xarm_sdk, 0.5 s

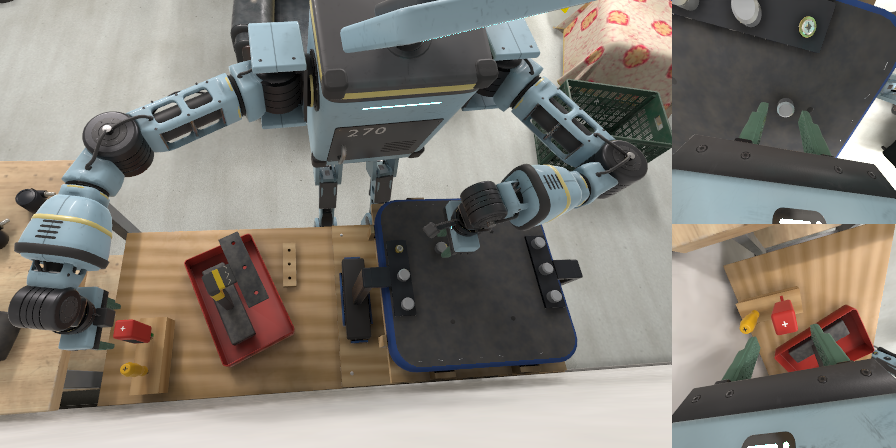R 444 -665 1003, 0 0 -100, -100 10 0, 72. L 369 106 1023, 1 -1 -100, -99 10 -1, 44. Base. Camera 623 -269 1836, -38 13 -91, 16 98 7
right.set_servo_cartesian([444.3, -665.1, 1002.6, 180.0, 0.1, -95.7])
right.set_gripper_position(555)
left.set_servo_cartesian([369.2, 105.7, 1023.1, -179.5, -0.6, -96.0])
left.set_gripper_position(340)
base.move(0.0, 0.0, 0.0)

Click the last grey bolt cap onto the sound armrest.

right.set_servo_cartesian([444.4, -665.0, 1002.7, 180.0, 0.1, -95.7])
left.set_servo_cartesian([365.7, 113.4, 1018.4, -179.8, -0.4, -96.0])
base.move(0.1, -0.1, 0.0)
